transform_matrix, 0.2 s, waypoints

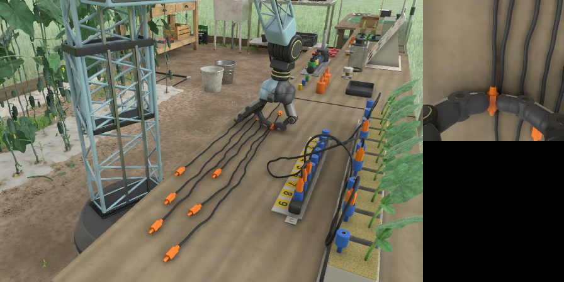R 541 257 7, -5 -2 -100, -93 -35 6, 7, tips 0 -17 158, 30 120 161, 0 13 160, -30 116 165. Base. Camera 1195 -618 495, -66 60 -45, 67 74 1
matrix: 0.354 -0.934 -0.051 0.541 -0.935 -0.353 -0.022 0.257 0.002 0.056 -0.998 0.007; gripper: 0.007; thumb: 0.000 -0.017 0.158; index: 0.030 0.120 0.161; middle: 0.000 0.013 0.160; ring: -0.030 0.116 0.165
base: 0.000 0.000 0.000

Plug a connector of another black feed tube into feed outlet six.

matrix: 0.354 -0.934 -0.052 0.541 -0.935 -0.353 -0.022 0.258 0.002 0.056 -0.998 0.008; gripper: 0.000; thumb: 0.000 -0.015 0.156; index: 0.030 0.118 0.163; middle: 0.000 0.008 0.157; ring: -0.030 0.120 0.160
